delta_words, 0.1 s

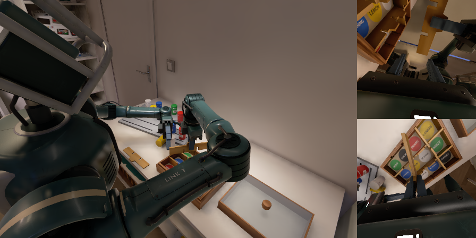R 63 492 570, 0 100 0, 24 0 -97, 6. L -34 509 611, 12 17 -98, 2 -99 -17, 56. Base. Camera 1500, 1 53 85, 100 -2 0

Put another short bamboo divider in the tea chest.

R right 0 close 6 L left 12 down 4 away 4 tipaway 7 cw 5 tipleft 1 B500500500
